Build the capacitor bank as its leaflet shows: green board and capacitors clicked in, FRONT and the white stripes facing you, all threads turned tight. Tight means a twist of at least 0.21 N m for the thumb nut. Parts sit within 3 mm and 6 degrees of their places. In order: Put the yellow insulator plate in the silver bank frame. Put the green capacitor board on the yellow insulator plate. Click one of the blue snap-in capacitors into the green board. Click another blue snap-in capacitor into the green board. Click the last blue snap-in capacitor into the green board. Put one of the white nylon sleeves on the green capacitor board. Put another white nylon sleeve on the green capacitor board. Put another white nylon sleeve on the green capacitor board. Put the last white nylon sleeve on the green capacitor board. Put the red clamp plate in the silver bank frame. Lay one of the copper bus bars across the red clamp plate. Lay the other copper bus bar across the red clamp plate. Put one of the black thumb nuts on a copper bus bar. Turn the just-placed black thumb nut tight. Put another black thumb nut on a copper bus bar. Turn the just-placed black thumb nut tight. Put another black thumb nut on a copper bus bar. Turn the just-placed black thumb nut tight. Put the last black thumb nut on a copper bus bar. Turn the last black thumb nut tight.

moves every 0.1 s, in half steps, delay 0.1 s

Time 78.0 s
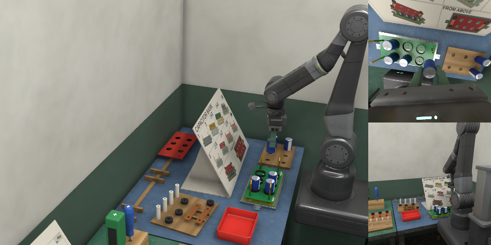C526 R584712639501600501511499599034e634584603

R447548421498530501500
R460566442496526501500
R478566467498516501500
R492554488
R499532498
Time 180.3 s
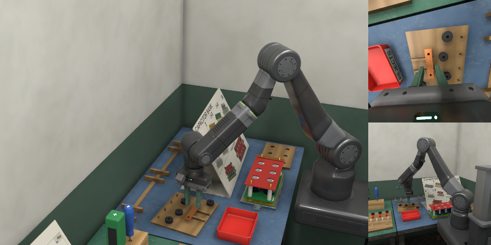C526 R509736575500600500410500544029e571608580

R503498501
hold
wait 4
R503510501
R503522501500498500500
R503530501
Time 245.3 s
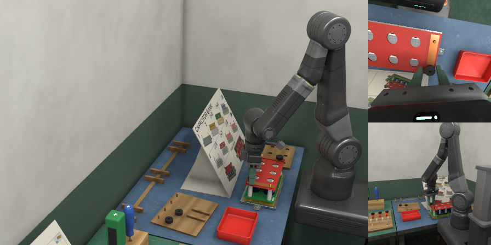C526 R562726599500600500498500400035e609588595

R500500500500496500500
R501500502500500500465
hold
hold
hold
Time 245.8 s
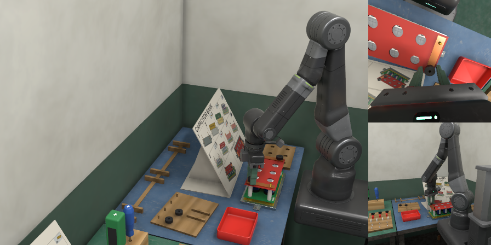C526 R562726599500600500509500400035e609588595

hold
hold
hold
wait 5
R501500502500544500500
R501500502500588500500
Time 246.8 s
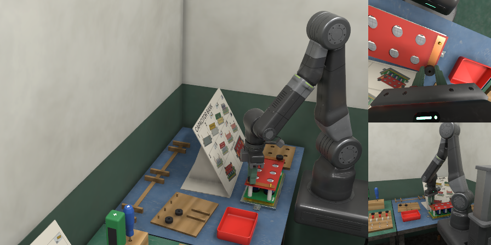C526 R562726598500600500505500400025e609588595

R501500502500606500500
R501500502500608500500
R501500502500608500500
R501500502500608500500
R501500502500608500500
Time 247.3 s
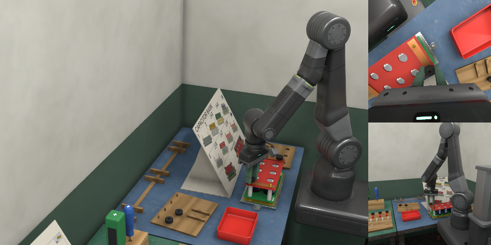C526 R562726598500600500421500439025e609588595

R501500502500608500500
R501500502500608500500
R501500504500608500500
R501500504500606500500
R501500504500606500500
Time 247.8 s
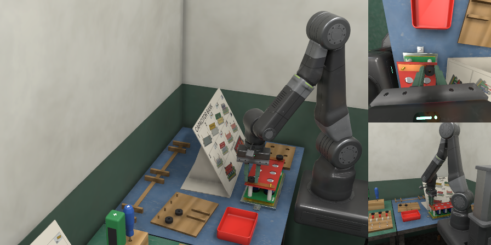C526 R562726598500600500405500532025e609588595

R501500504500608500500
R503500503500608500500
R503500503500608500500
R503500503500608500500
R503500501500608500500
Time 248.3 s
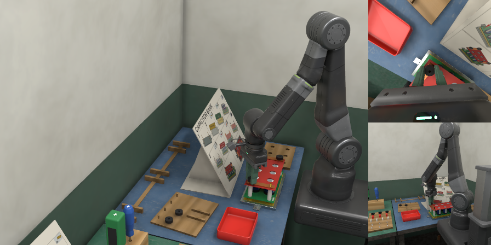C526 R562726598500600500474500597025e609588595

R503500501500608500500
R503500501500608500500
R503500501500606500500
R503500501500606500500
R503500501500608500500
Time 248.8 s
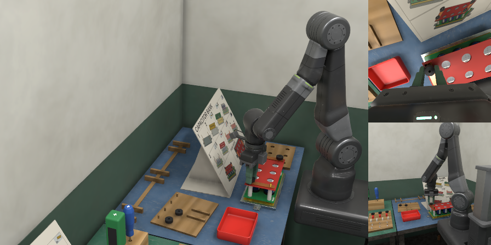C526 R562726599500600500566500575025e609588595

R503500501500608500500
R503500501499608498500
R502500499499608498500
R502500499500606500500
R502500499500606500500
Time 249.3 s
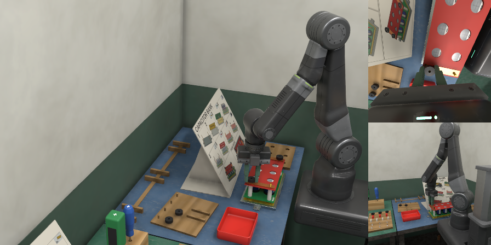C526 R562726599500600500599500486025e609588595

R500500500500608500500
R500500500500608500500
R500500500500600500510
R500500500500564500500
hold
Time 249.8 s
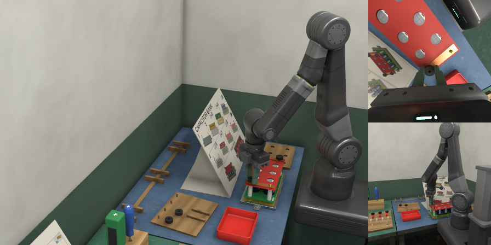C526 R562726599500600500548500413029e609588594

hold
R501500502500492500500
R501500502500456500500
R500500500500418500500
R502498499500398500500
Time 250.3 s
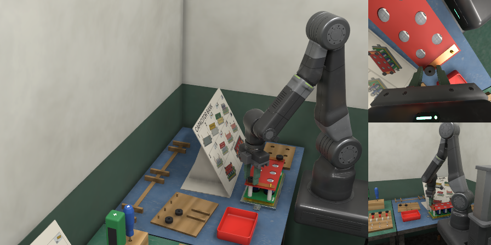C526 R562726599500600500563500422035e608588594

R502498499500392500500
R501500502500392500500
R501500502500394500500
R500500500499394498500
R502500499499392498500
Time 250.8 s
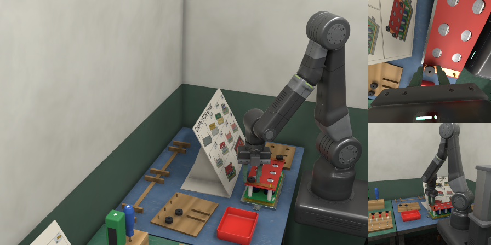C526 R562726599500600500600500508035e608588594

R500500500500392500500
R501498502500394500500
R501498502500394500500
R501500502500392500500
R502500499500392500500
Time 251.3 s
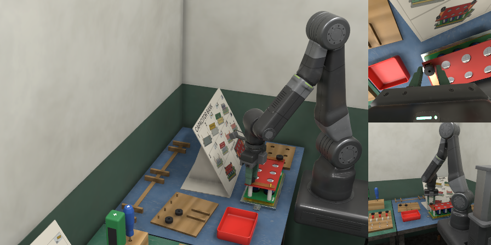C526 R562726599500600500548500588035e608588595

R502500499500394500500
R500500500500394500500
R501500502500392500500
R501498502500392500500
R500498500500394500500
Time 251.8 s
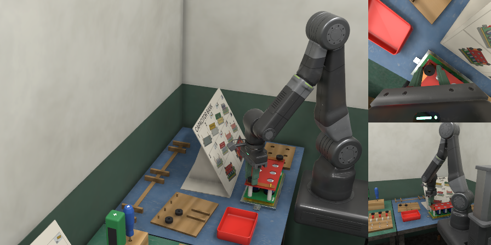C526 R562726599500600500454500589035e608588594

R500500500500394500500
R502500499500392500500
R503500501500392500500
R501500502500394500500
R501500502500394500500
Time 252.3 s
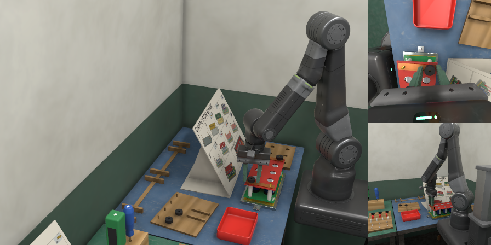C526 R562726599500600500401500510035e608588594

R500498500500394500500
R500498500500392500500
R500500500500392500500
R503500501500394500500
R503500501500394500500
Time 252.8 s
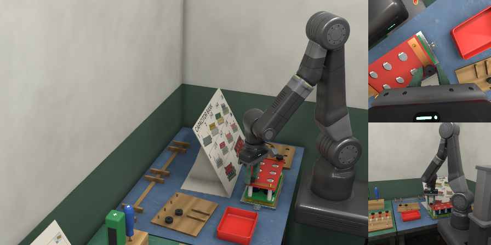C526 R562726599500600500436500423035e608588594

R500500500500392500500
R500500500500400500500
R500498500498436501500
hold
hold
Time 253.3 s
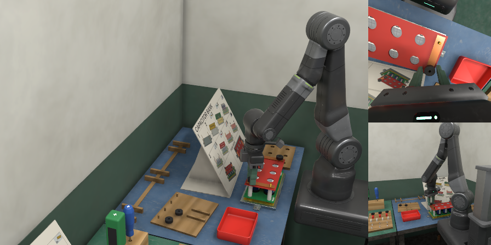C526 R562726598500600500508500400035e608588594

R501500502500500500465
hold
hold
hold
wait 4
R501500502500544500500
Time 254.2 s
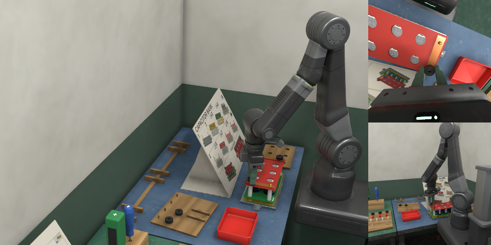C526 R562726598500600500508500400027e608588595

R501500502500588500500
R501500502502606499500
R501500502500608500500
R501500502500608500500
R501500502500606500500
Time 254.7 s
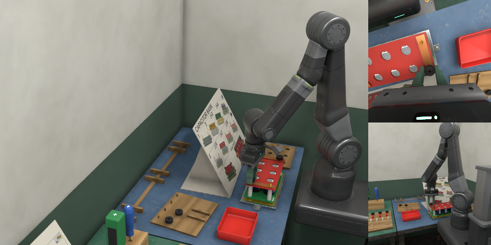C526 R562726598500600500442500419027e608588595

R501500502500606500500
R501500502500608500500
R501500502500608500500
R501500502500608500500
R501500502500606500500
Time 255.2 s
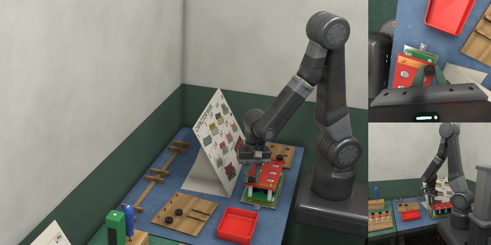C526 R562726598500600500400500503027e608588594

R501500502500606500500
R501500502500608500500
R501500502500608500500
R501500502500606500500
R501500502500606500500
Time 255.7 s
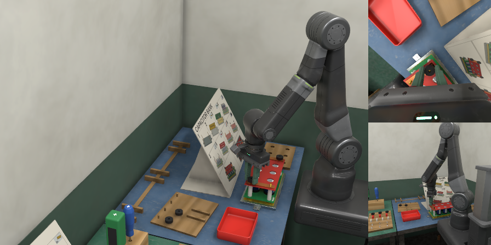C526 R562726598500600500448500585027e608588594

R501500502500608500500
R501500502500608500500
R501500502500606500500
R501500502500606500500
R501500502500608500500
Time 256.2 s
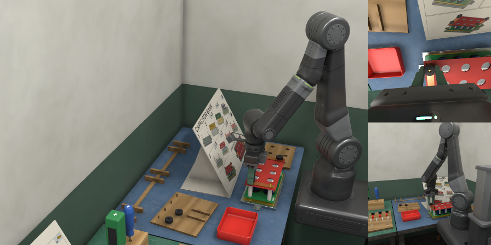C526 R562726598500600500541500591027e608588594

R501500502500608500500
R501500502500606500500
R501500502500606500500
R501500502500608500500
R501500502501608502500
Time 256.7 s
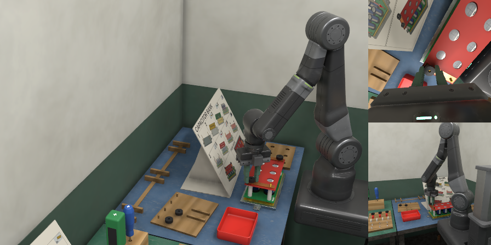C526 R562727598500600500599500516027e608588594

R501500502501608502500
R501500502500606500500
R501500502500606500500
R501500502500600500510
R501500502500564500508
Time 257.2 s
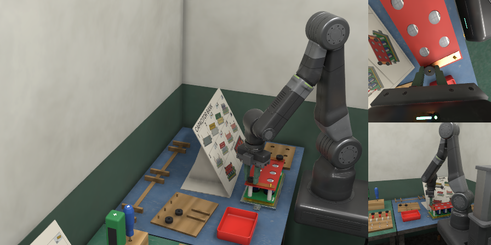C526 R562727598500600500568500427027e608588594

R501500502500524500500
hold
hold
hold
R502500499500492500500
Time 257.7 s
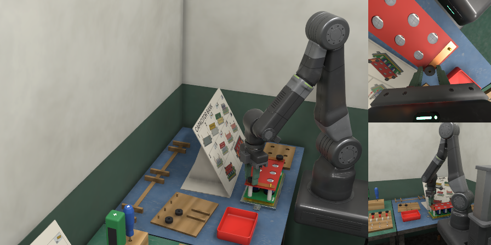C526 R562727599500600500544500410035e608588594

R502498499500456500500
R500498500501416502500
R500500500501396502500
R501500502500394500500
R501500502500394500500
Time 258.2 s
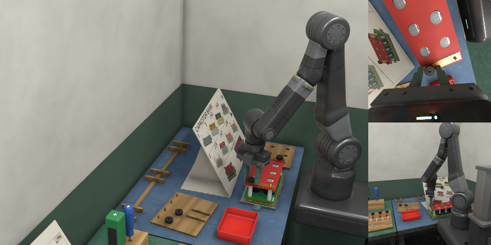C526 R562727599500600500582500443035e608588594

R500500500500394500500
R502500499500392500500
R502498499500392500500
R501498502500394500500
R501500502500394500500
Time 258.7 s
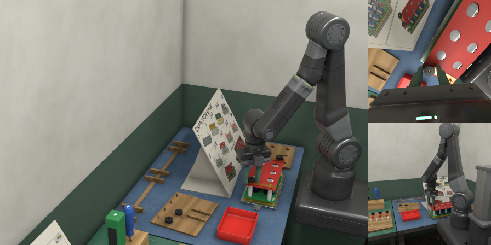C526 R562727598500600500593500537035e608588594

R500500500500392500500
R500500500500392500500
R500500500500394500500
R501500502500394500500
R503498501500392500500
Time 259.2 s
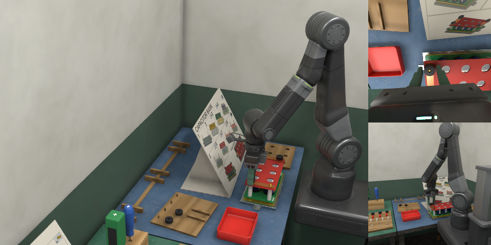C526 R562727598500600500521500598035e608588594

R503498501500392500500
R500500500500394500500
R500500500500394500500
R500500500501392502500
R501500502501392502500
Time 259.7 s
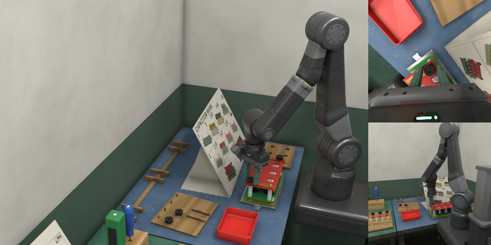C526 R562727599500600500430501572035e608588594

R501500502500394500500
R502498499500394500500
R502498499500394500500
R501500502500392500500
R501500502500392500500
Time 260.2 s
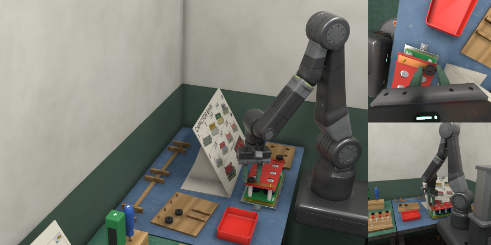C526 R562726598500600500402500482035e608588594

R500500500500394500500
R500500500500394500500
R500500500500392500500
R503498501500392500500
R503498501500400500500
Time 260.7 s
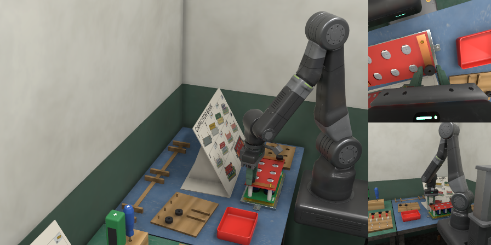C526 R562727599500600500461500408035e608588594

R500500500498438501500
R500500500498476501500
hold
R501500502500500500465
hold
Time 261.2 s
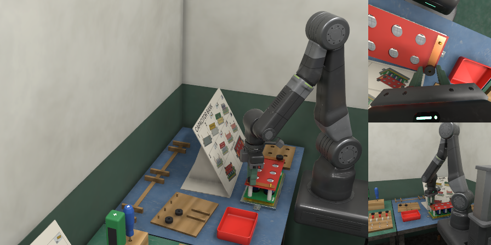C526 R562727599500600500509500400035e608588594

hold
R502498499
hold
hold
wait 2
R501498502500544500500
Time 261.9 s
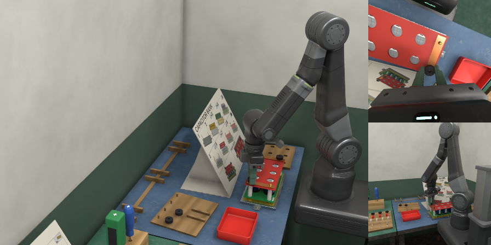C526 R562727598500600500508500400025e608588594

R501498502500588500500
R501498502502606499500
R501498502502608499500
R501498502502608499500
R501498502502606499500
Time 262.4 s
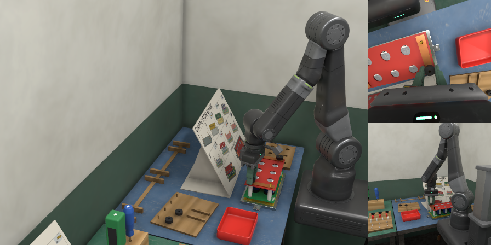C526 R562727598500600500442500419025e608588594

R501498502500606500500
R501498502500608500500
R501498502500608500500
R501498502500606500500
R501498502500606500500
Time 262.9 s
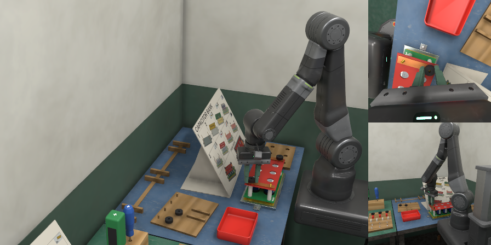C526 R562727598500600500400500504025e608588594

R501498502500608500500
R501498502499608498500
R501498502499606498500
R501498502500606500500
R501498502500608500500
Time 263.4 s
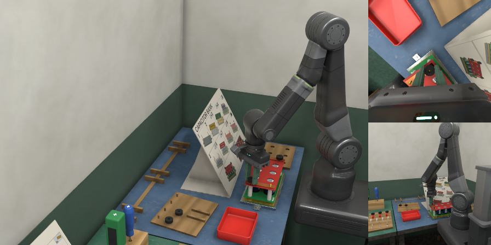C526 R562727598500600500447500585025e608588594

R501498502500608500500
R501498502500608500500
R501498502500606500500
R501498502498606501500
R501498502498608501500
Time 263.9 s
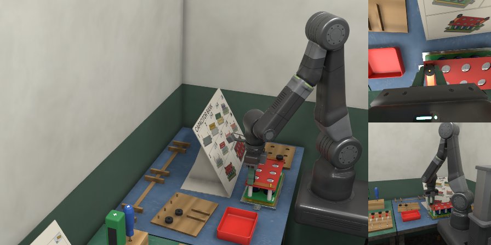C526 R562727598500600500541500591025e608588594

R501498502500608500500
R501498502500606500500
R501498502498606501500
R501498502500608500500
R501498502500608500500
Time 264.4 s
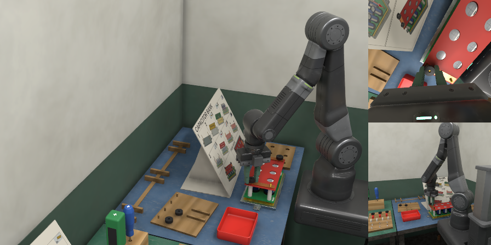C526 R562727598500600500599500516025e608588594

R501498502501608502500
R501498502501606502500
R501498502500606500500
R501498502500600500510
R501498502501564502500
